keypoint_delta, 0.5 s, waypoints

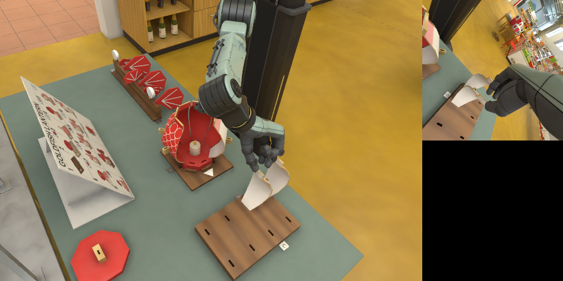R 164 593 481, 16 94 -30, 80 5 60, 16, tips 19 38 149, 31 73 150, 8 73 150, -13 48 80. Base. Camera 1584, 4 73 68, 100 -6 0

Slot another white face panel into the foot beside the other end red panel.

R496530497512500509488498491t500509500i500492500m500494500r500500500 B499500500
